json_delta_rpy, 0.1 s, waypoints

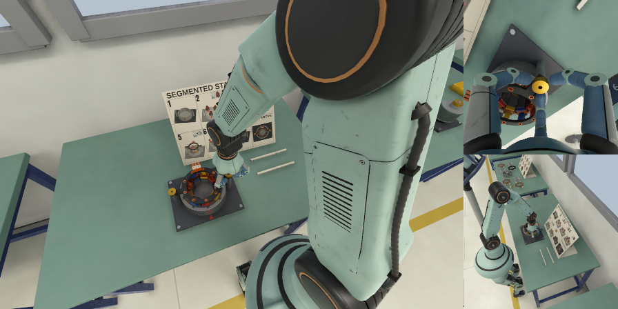R 340 94 96, 1 -1 -100, -98 -18 -1, 32, tips 0 -24 132, 20 12 132, -20 12 132. Base. Camera 36 187 698, 53 -18 -83, -32 -95 0

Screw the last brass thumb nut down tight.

{"arm": {"position": {"x": 0.1, "y": -0.3, "z": 0.2}, "rotation": {"roll": 0.0, "pitch": 0.0, "yaw": -1.2}, "thumb": {"thumb_x": 0.0, "thumb_y": 2.4, "thumb_z": 0.0}, "index": {"index_x": -1.9, "index_y": -0.9, "index_z": 0.1}, "middle": {"middle_x": 1.9, "middle_y": -1.0, "middle_z": 0.0}}, "base": {"forward": 0.4, "left": 0.0, "turn_left": 0.1}}
